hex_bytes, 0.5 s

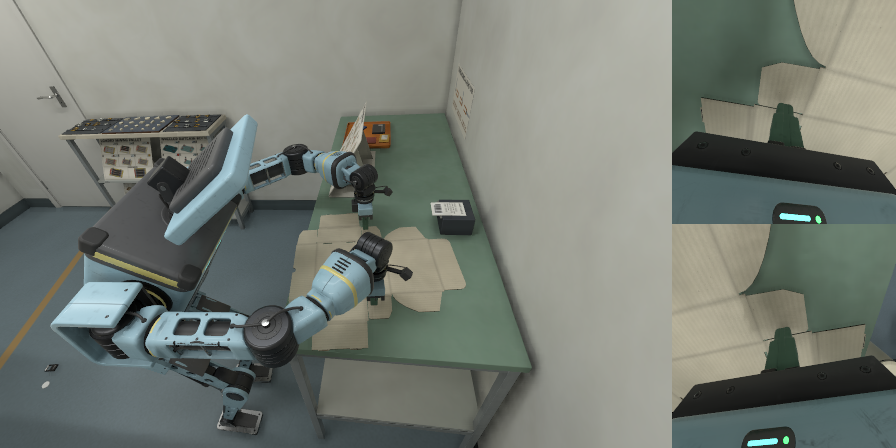R 45 762 553, -1 100 0, -1 0 -100, 0. L 44 759 881, 0 100 0, 0 0 -100, 0. Base. Camera 802, -5 64 76, 100 8 0

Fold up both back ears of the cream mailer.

7EF7D794680381D7E3FF080F7FF96C7E77E9816FF5800800800
